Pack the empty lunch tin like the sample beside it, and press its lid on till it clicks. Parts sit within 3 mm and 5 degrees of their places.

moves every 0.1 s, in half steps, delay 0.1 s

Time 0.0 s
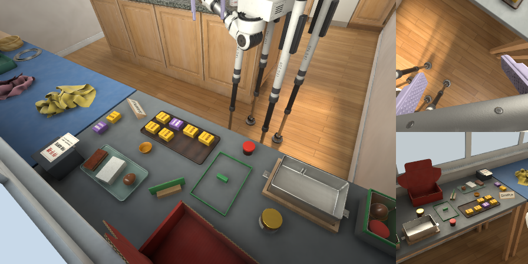C549 R507577472498592461403490480110e506576568

hold
B504501505
B515503517
B530507533
B544511548
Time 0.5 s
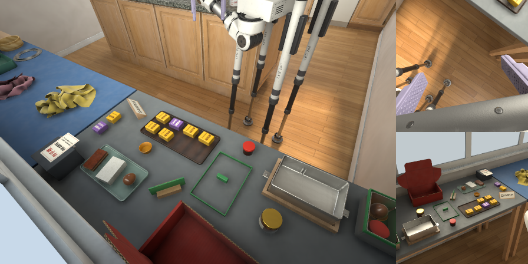C549 R507577464500592460404489475110e501576559

B554514558
B558515563
B557515563
B552513558
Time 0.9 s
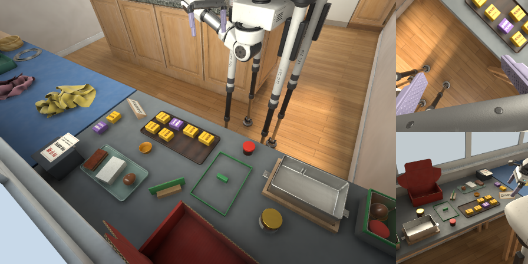C549 R507577427507592461409490459110e485576521

B542511547
B529507532
B514503515
hold
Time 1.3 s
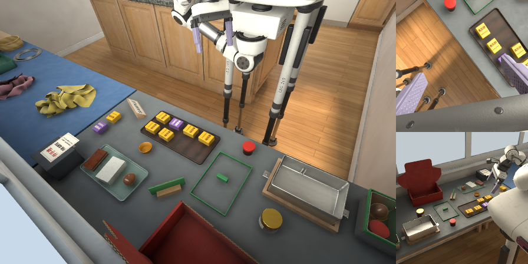C549 R511577406511592463414490450110e479576497

hold
hold
hold
hold
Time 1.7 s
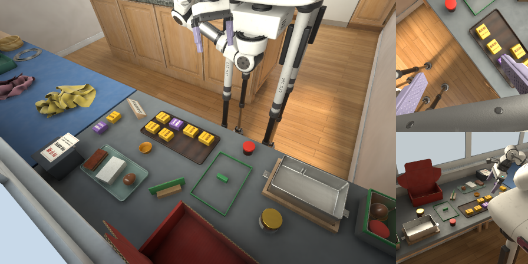C549 R511577408511592462414490450110e479576498

hold
R484512488504496501460
R466526475510490504460
R447540460515484508460
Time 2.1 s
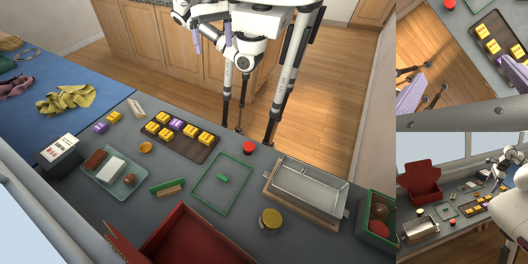C549 R507580405511593466416491447110e477577495

R437548451518480510500
R431554448521480513460
R429558447521480513468
R426562447519480515500
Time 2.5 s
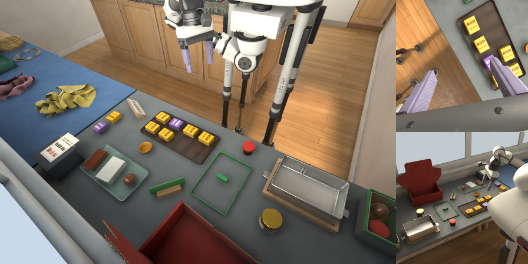C549 R494590395508598480425493434065e471577483

R426562447518480513500
R428562449516480515500
R429564447516482515500
R428566449517482518500e487504443
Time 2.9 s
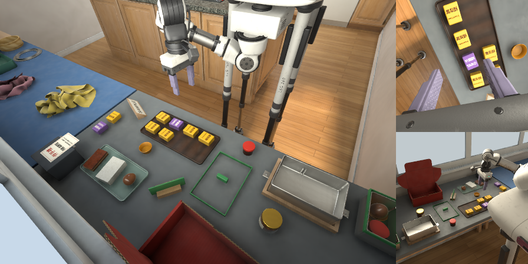C549 R481602385501600492435495424061e467579473

R429566450515482516500
R431566451514482518500
R431568448514482518500
R431570448514482518500
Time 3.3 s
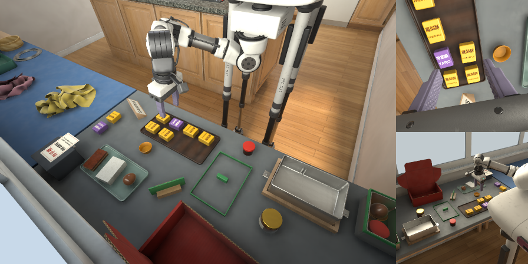C549 R465618373489599504447497415061e464582458

R432570450512482516500
R435568452511482515500
R440562456509484516500
R454550467506488514500
